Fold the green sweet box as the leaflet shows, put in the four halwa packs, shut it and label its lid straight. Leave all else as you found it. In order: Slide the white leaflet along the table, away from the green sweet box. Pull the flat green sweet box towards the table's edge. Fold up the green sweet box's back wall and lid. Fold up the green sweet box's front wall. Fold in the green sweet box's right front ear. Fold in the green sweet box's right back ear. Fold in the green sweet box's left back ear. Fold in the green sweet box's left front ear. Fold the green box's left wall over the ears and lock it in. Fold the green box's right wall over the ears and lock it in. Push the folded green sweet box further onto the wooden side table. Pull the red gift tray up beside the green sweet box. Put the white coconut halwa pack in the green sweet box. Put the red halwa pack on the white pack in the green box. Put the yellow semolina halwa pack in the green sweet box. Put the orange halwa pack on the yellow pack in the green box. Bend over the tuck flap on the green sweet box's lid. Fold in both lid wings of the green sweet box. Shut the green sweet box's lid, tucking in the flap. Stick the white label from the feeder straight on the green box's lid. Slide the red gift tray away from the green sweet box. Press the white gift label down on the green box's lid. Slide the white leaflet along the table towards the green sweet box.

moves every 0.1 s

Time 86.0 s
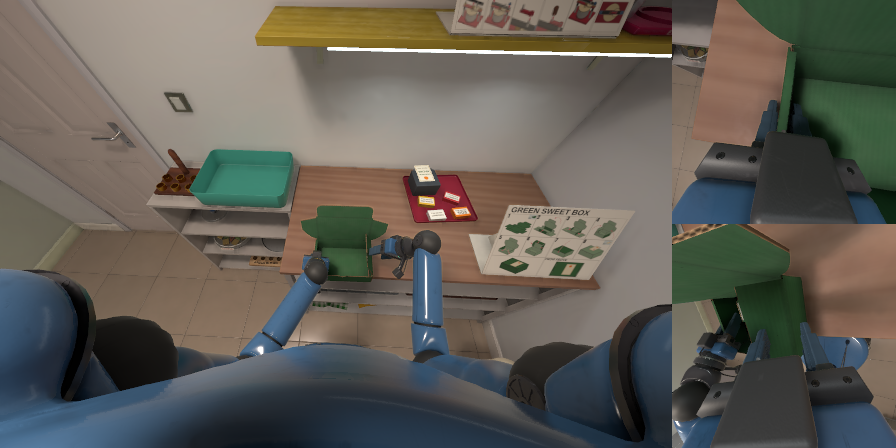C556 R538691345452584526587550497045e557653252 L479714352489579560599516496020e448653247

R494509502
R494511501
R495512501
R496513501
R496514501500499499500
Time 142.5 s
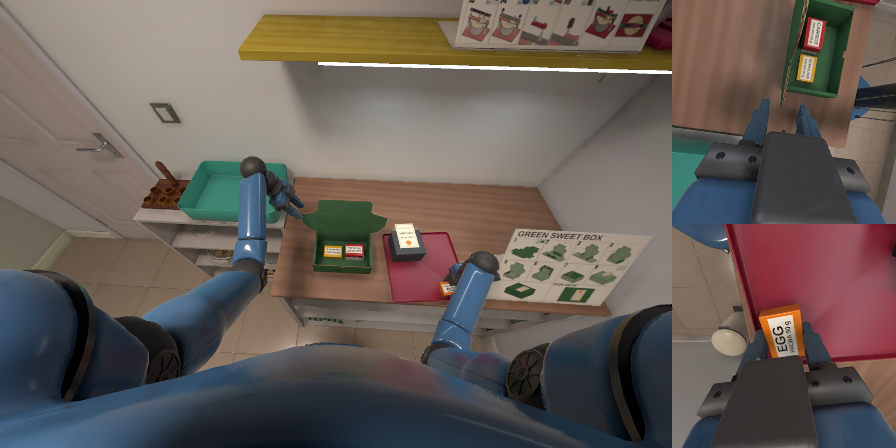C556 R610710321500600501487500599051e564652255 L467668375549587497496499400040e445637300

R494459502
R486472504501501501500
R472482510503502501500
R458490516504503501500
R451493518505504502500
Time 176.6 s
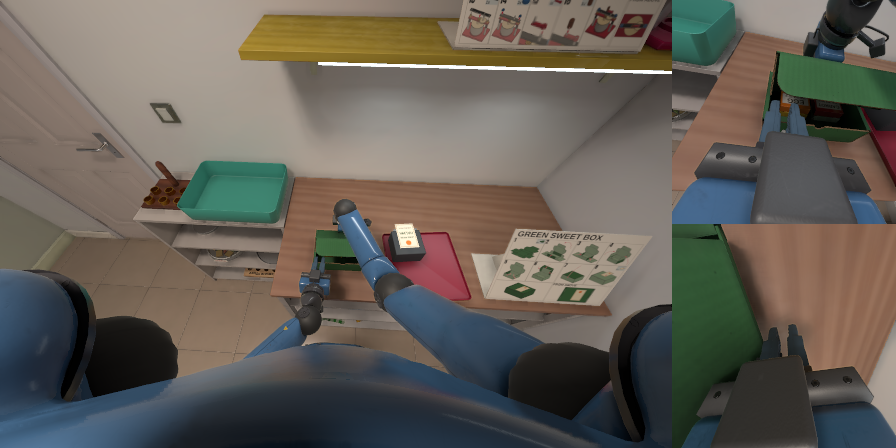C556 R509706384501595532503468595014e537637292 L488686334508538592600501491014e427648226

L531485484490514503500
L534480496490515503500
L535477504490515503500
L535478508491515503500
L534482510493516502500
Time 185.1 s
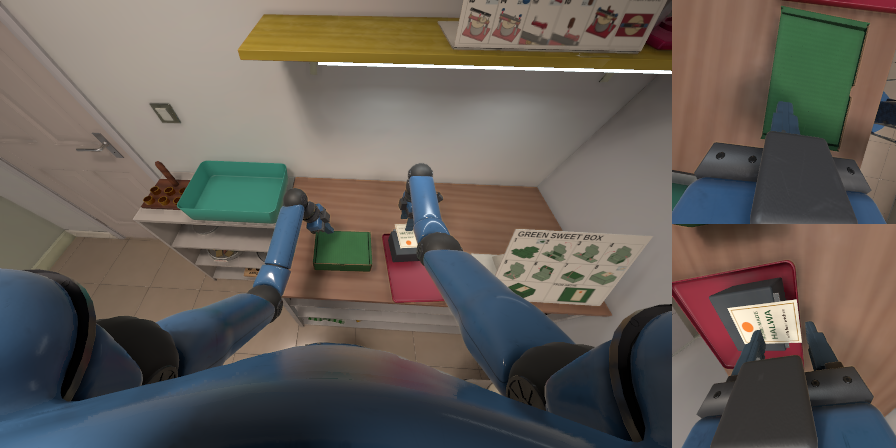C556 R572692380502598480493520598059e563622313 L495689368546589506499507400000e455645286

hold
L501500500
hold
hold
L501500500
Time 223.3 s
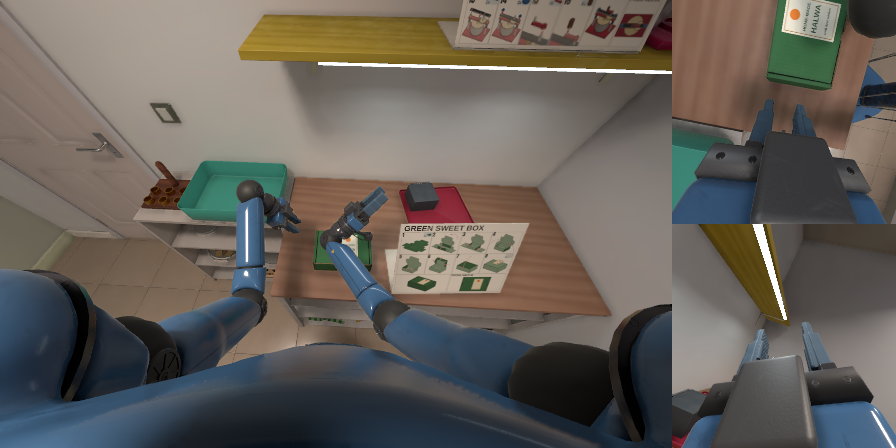C556 R536626364568435534496450413049e536644278 L464676364546589507499508400030e445646283

done
